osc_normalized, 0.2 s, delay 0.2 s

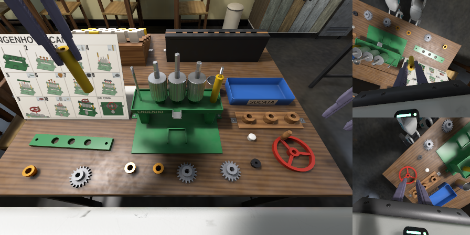R 334 -365 233, 0 0 -100, 76 64 0, 33. L 415 218 334, -1 0 -100, -50 87 0, 23. Base. Head 0 55. Camera 142 0 509, 57 0 -82, 0 -100 0

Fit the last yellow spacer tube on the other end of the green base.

[0.000, 0.000, 0.000, 0.000, 0.000, 0.000, 0.49, 0.195, -0.209, 0.057, 0.002, 0.000, 0.015, 0.99, 0.000, 0.000, 0.000, 0.000, 0.000]
